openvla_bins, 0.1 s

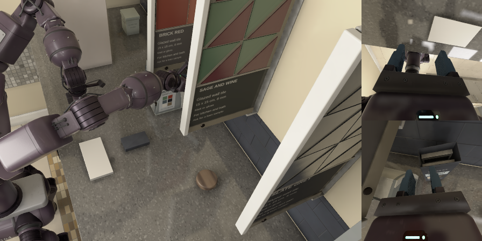R 29 -171 1343, 55 -8 83, 72 56 -41, 34. L -414 -51 1289, -8 64 76, 43 71 -56, 70. Camera 2077, 9 -65 -76

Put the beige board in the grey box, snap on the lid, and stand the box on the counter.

128 128 128 128 128 128 93 128 128 128 128 128 128 190
